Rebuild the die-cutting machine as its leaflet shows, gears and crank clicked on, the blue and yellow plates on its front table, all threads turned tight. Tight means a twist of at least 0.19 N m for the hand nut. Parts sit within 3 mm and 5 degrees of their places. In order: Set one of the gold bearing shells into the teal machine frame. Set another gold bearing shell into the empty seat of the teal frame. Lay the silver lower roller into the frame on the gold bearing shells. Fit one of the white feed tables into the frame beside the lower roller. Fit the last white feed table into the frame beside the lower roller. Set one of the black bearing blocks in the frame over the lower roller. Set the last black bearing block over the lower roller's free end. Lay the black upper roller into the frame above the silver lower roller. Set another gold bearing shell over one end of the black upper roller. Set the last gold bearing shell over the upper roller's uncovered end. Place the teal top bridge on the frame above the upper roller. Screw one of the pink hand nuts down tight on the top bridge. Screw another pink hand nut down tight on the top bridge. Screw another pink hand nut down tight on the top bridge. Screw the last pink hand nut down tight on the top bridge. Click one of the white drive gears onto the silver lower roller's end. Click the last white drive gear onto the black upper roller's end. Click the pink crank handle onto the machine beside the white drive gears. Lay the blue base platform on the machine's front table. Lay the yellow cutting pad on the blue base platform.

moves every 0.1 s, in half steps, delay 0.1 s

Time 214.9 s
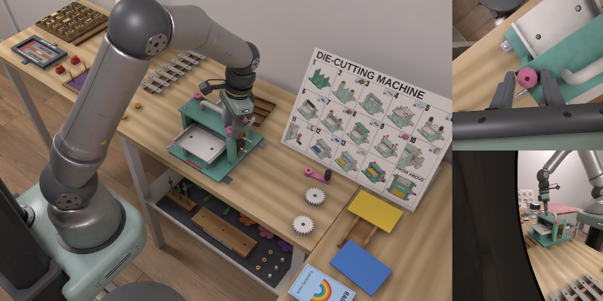C548 R498711458491600496463500593035e461593406

R500502500506562478500
R500500500501600494500
R500500500500612500500
R500500500500614500500
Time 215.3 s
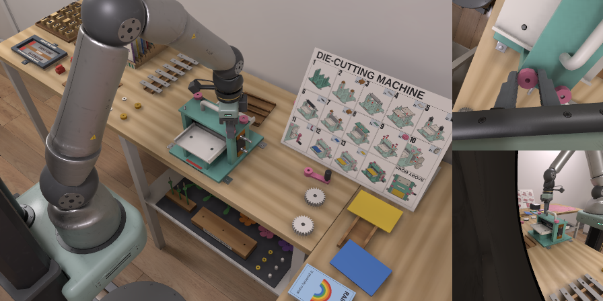C548 R498711458500600500526500596026e454590409

R500500500500614500494
R500500500500614500500
R500500500500614500500
R502500501500614500500
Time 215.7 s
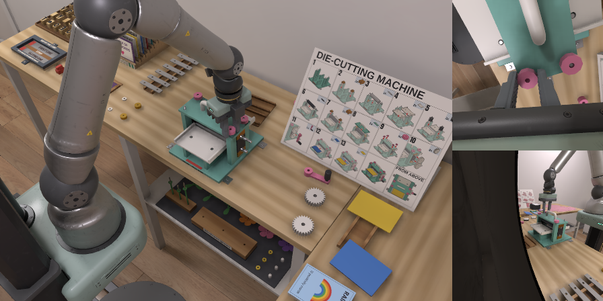C548 R498711458500600500591500541026e451589414

R502500501500614500500
R502500501500614500500
R502500501500612500500
R502500501500614500500
